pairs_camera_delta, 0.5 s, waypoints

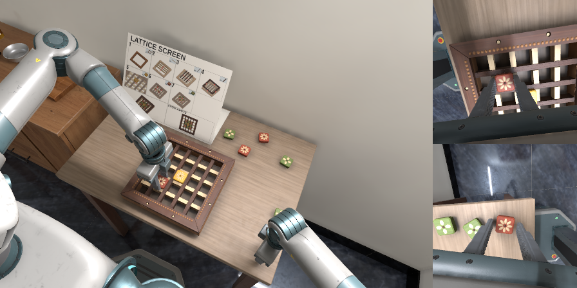R 150 334 881, -6 54 84, -62 64 -46, 53. L -190 126 970, -5 55 84, 42 -75 51, 39. Base. Camera 940, 5 -54 -84

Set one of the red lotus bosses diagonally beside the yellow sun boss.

R: position x=+0 y=+3 z=+4 rotation rx=+0.0 ry=-0.3 rz=-0.4 grip=-40 | L: position x=+1 y=+1 z=+2 rotation rx=+0.4 ry=+0.2 rz=-0.1 grip=+14
